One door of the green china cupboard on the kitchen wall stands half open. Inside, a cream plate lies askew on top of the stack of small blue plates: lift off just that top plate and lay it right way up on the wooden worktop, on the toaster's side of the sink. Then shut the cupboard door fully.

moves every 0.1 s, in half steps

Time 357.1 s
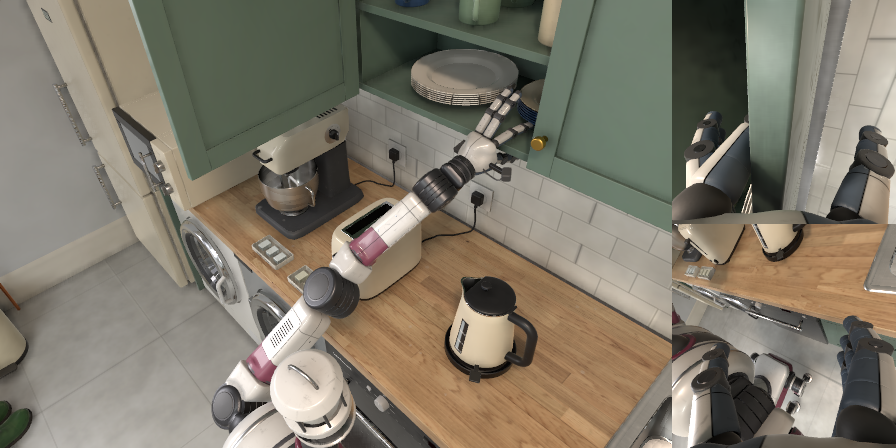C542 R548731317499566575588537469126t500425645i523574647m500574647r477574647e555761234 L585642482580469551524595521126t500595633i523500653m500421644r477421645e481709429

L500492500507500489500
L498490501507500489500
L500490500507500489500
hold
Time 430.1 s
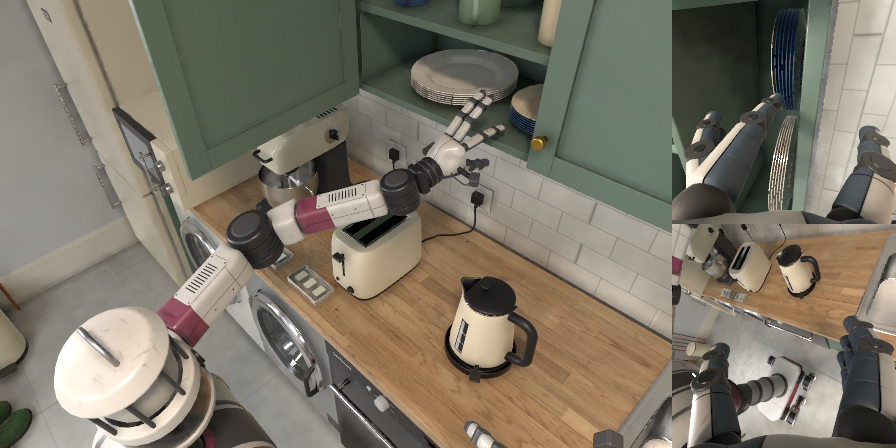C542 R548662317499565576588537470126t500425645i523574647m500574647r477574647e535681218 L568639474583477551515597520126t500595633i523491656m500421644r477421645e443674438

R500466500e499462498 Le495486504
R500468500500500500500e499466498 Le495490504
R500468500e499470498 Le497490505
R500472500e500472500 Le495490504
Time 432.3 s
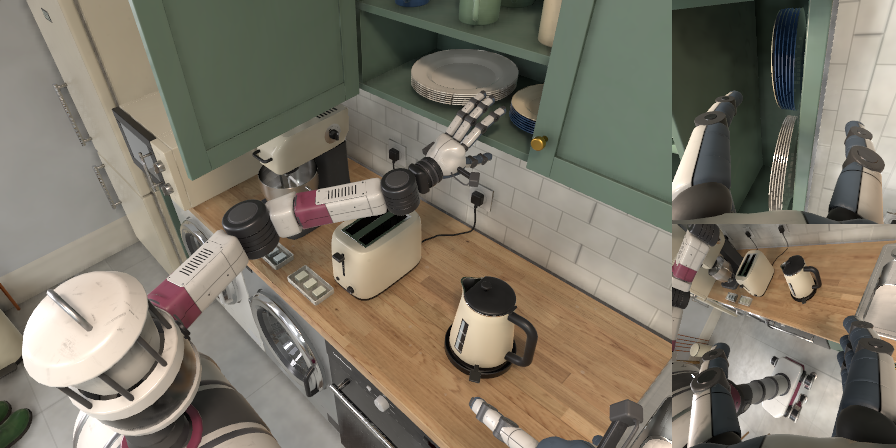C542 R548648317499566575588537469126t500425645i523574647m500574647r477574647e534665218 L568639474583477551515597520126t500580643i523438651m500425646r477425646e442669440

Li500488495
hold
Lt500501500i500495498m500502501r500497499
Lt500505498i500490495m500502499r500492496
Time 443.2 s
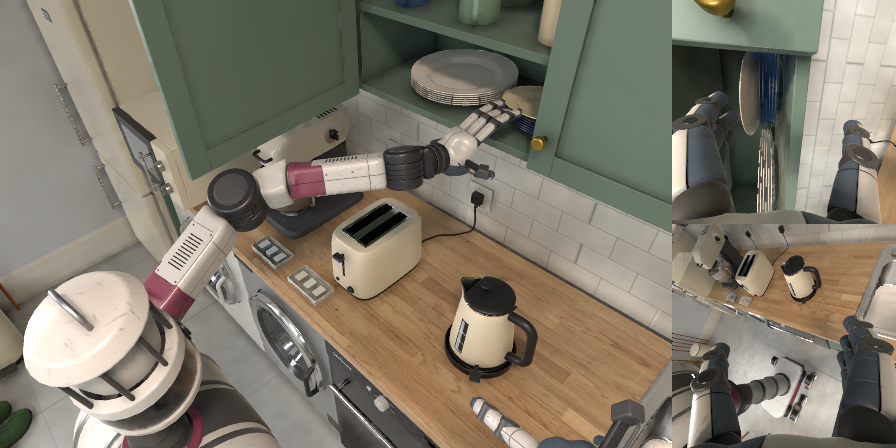C542 R548648317499566575588537469126t500425645i523574647m500574647r477574647e534665218 L570640464587512547490599494125t500581643i523429647m500439646r477429647e441644433

L445492470503500495500
L458494477
hold
L499500498500500500500
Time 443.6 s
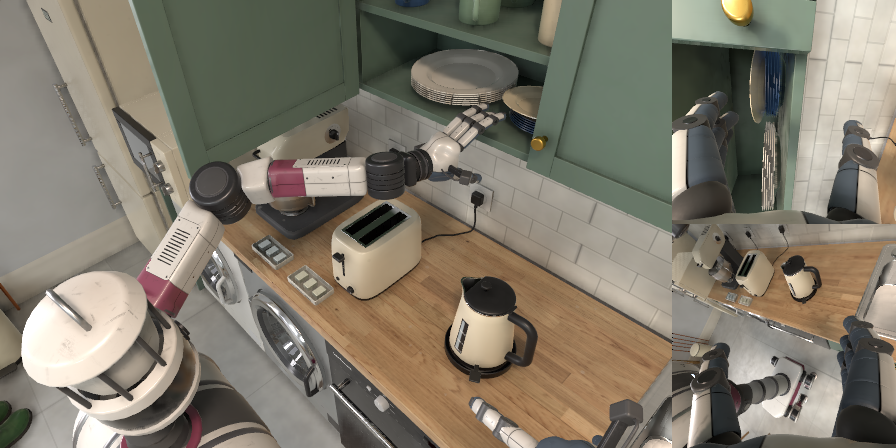C542 R548648317499566575588537469126t500425645i523574647m500574647r477574647e534665218 L563639461588509548492600496124t500581643i523429647m500439646r477429647e433642438

hold
Lt500496502i500503500m500504500r500503500
Lt500499499i500508501m500518502r500508501
Lt500491503i500518504r500518504
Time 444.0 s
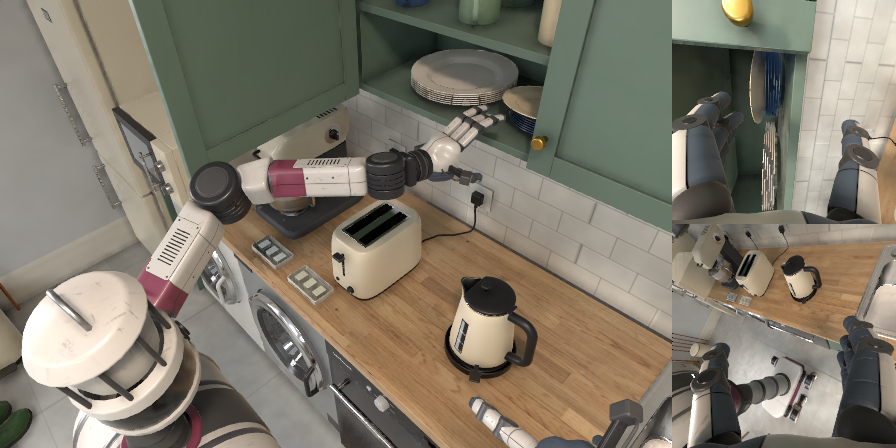C542 R548648317499566575588537469126t500425645i523574647m500574647r477574647e534665218 L563639461588509547492600496113t500578643i523435648m500448647r477435648e433642438

Lt500475509i500518504m500518501r500518504
Lt500472508i500518502m500518499r500518502
Lt500476506i500518501m500517499r500518501
Lt500485502i500518500m500515499r500518500
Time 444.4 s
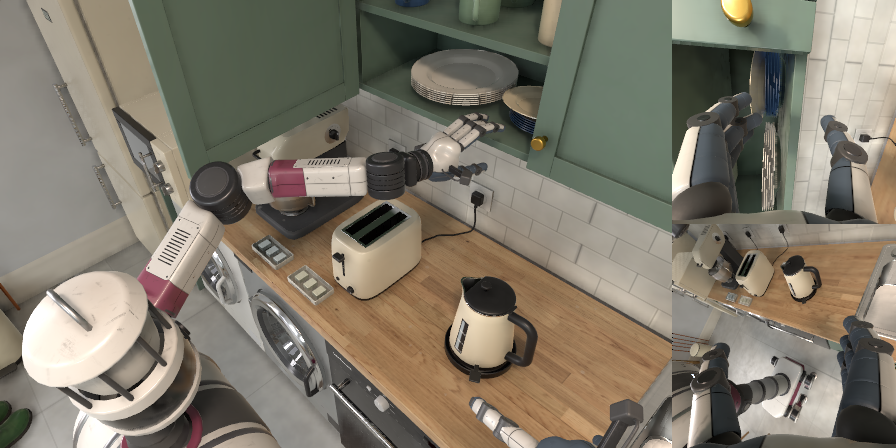C542 R548648317499566575588537469126t500425645i523574647m500574647r477574647e534665218 L563639461588509547492600496066t500553651i523457651m500469647r477457651e433642438

Lt500488501i500518499m500512499r500518499
Lt500488499i500515498r500515498
Lt500487499i500511498r500511498
Lt500488498i500508497r500508497
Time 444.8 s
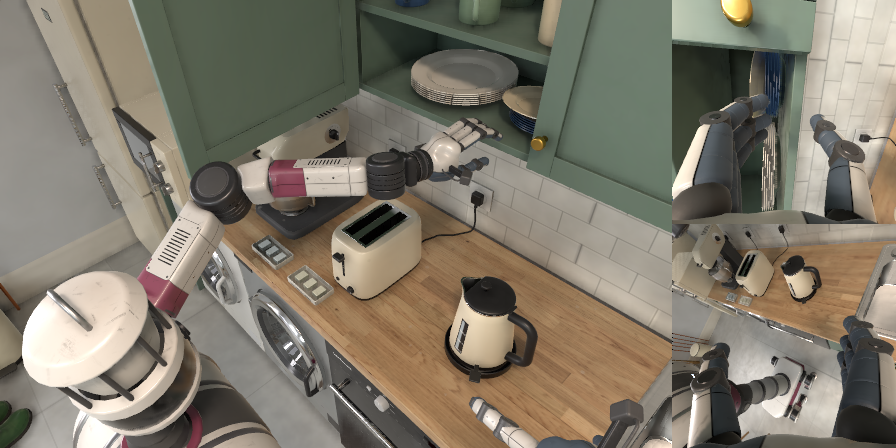C542 R548648317499566575588537469126t500425645i523574647m500574647r477574647e534665218 L563639461588509547492600496044t500540651i523475649m500478646r477474649e433642438

Lt500488497r500506497
Lt500488496i500503498r500503498
Lt500489495
Lt500491496
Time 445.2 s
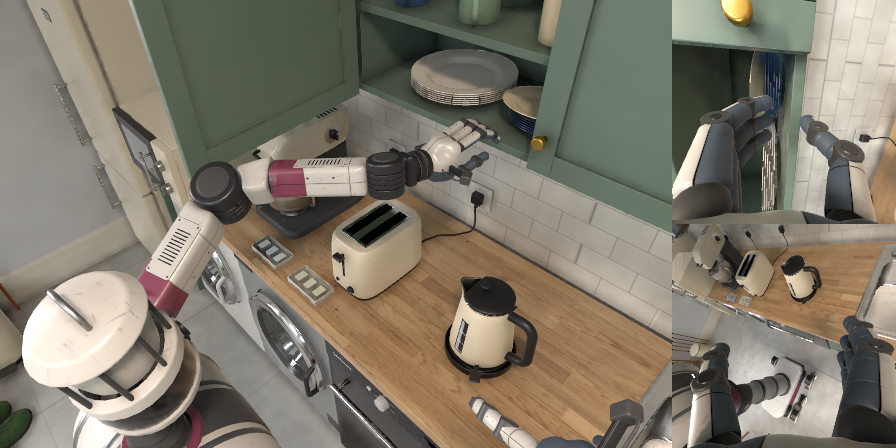C542 R548648317499566575588537469126t500425645i523574647m500574647r477574647e534665218 L563639461588509547492600496032t500528648i523479647m500478646r477479647e433642438

hold
L501502502
hold
hold
hold
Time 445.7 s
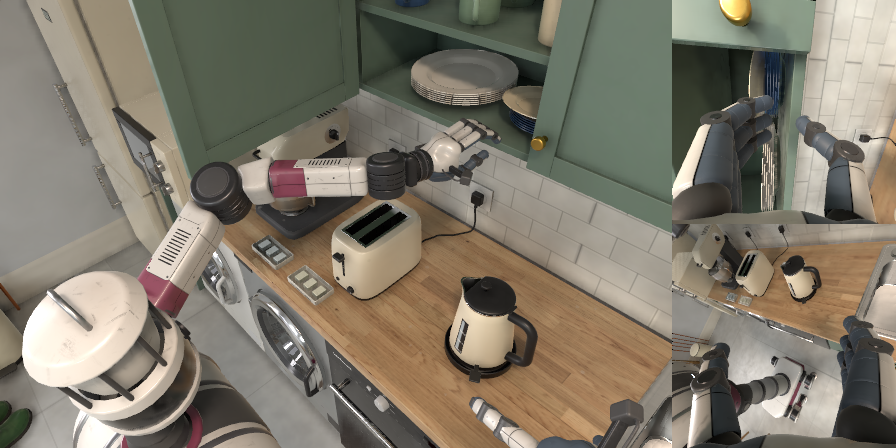C542 R548648317499566575588537469126t500425645i523574647m500574647r477574647e534665218 L563639461588509547492600496027t500523645i523479646m500478646r477479647e433642438

L505476503502500499500
L514452507502498496500e519490485
L534444516503498495500
L553452527
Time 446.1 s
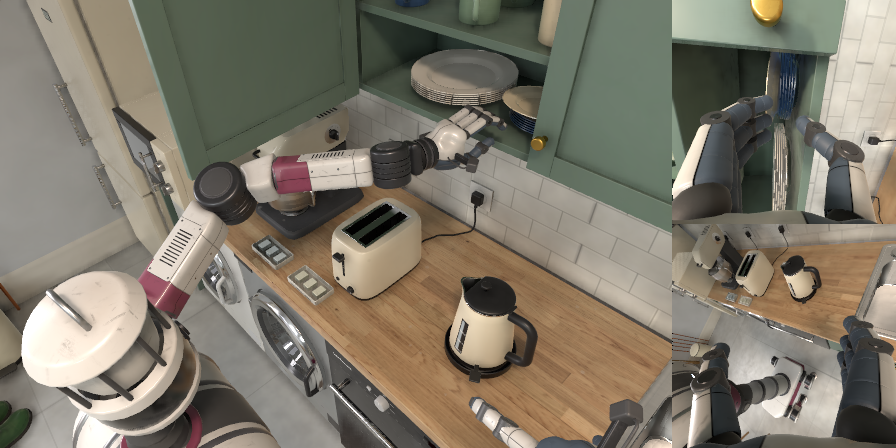C542 R548648317499566575588537469126t500425645i523574647m500574647r477574647e534665218 L566631463587506548495600497027t500523645i523479646m500478646r477479646e437641435

L557470531502500496500
L551488528503500495500
L540498524
L531502519
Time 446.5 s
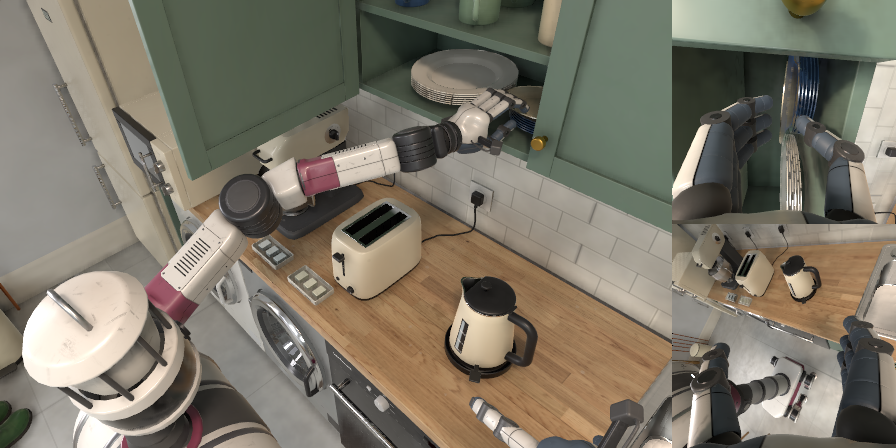C542 R548648317499566575588537469126t500425645i523574647m500574647r477574647e534665218 L577627469588504548497600498027t500523645i523479646m500478646r477479647e450642425

L523502512
L514502507
L507502505
hold
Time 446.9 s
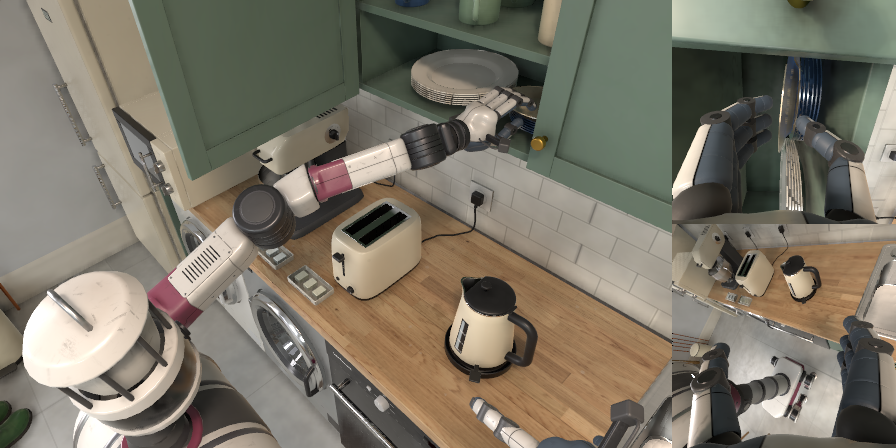C542 R548648317499566575588537469126t500425645i523574647m500574647r477574647e534665218 L581628470588503548497600499027t500523645i523479646m500478646r477479646e455645421

hold
hold
Lt500495500i500505500m500505500r500505500
hold
Lt500495500r500505500
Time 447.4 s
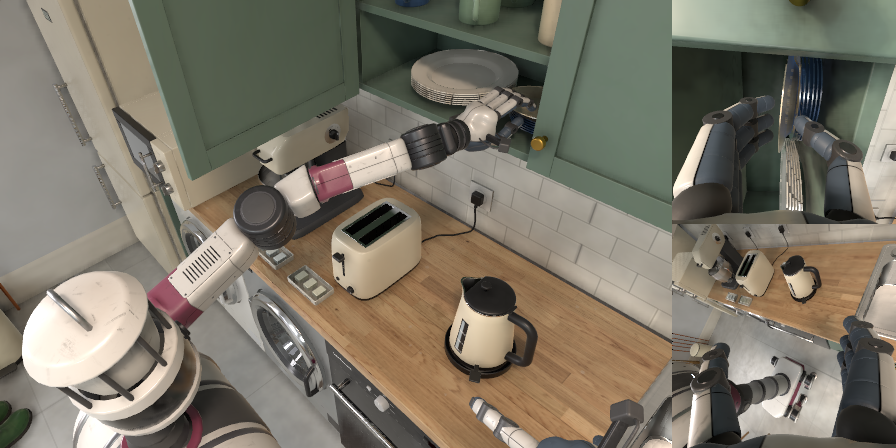C542 R548648317499566575588537469126t500425645i523574647m500574647r477574647e534665218 L581628471587503548497600499021t500520645i523482647m500482646r477482647e456645421

Lt500495500i500505500m500505500r500505500
Lt500495500i500505500m500505500r500505500
Lt500495500i500505500m500505500r500505500
Lt500495500i500505500m500505500r500505500
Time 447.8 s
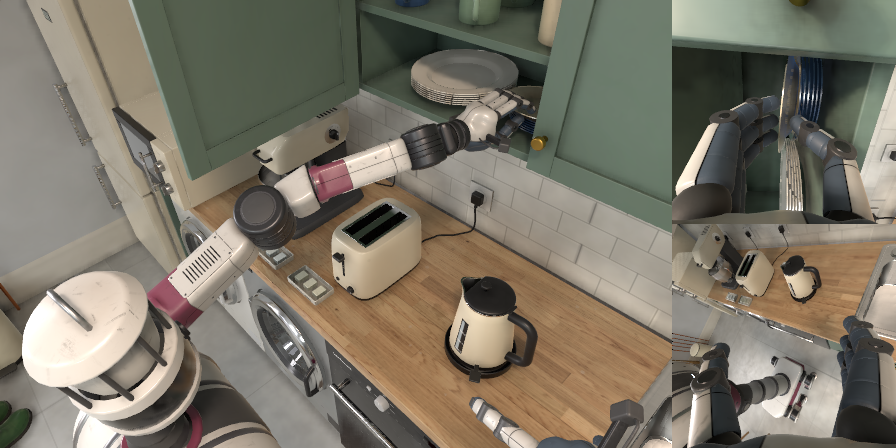C542 R548648317499566575588537469126t500425645i523574647m500574647r477574647e534665218 L581628471587503548497600499010t500515645i523487647m500487647r477487647e456645421

Lt500495500i500505500m500505500r500505500
Lt500495500i500501500m500505500r500505500
L500500500t500495500i500499500m500505500r500506500
Lt500499500m500503500r500501500
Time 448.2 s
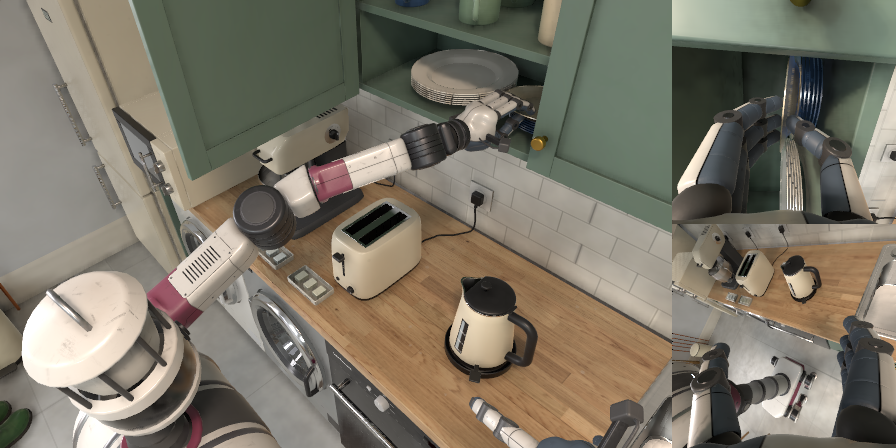C542 R548648317499566575588537469126t500425645i523574647m500574647r477574647e534665218 L581628471587503548497600499002t500511646i523489647m500491647r477491647e456645421

Lt500489495i500507498m500506498r500506497
Lt500479488i500513495m500511494r500512494
Lt500471481i500517492m500516491r500517491
Lt500473482i500515493m500515492
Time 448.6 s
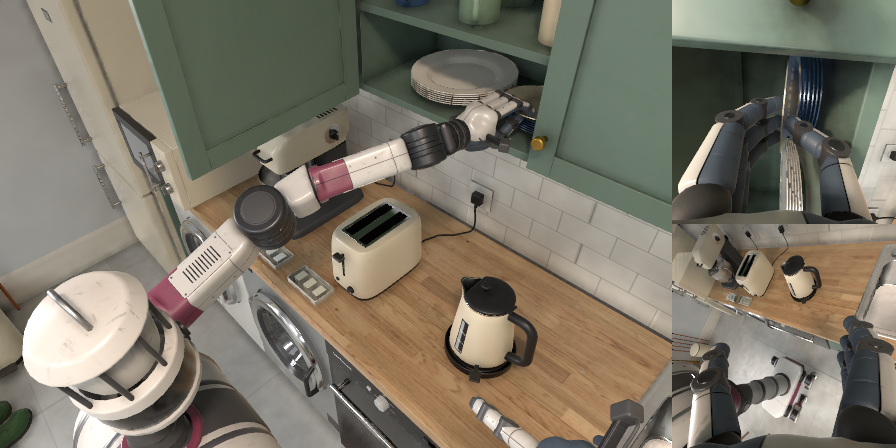C542 R548648317499566575588537469126t500425645i523574647m500574647r477574647e534665218 L581628471588503548497600499000t500508644i523491646m500492646r477492646e456645421

Lt500473483i500515493m500516492
hold
Lt500474484
hold
E502508
E506531
E511564
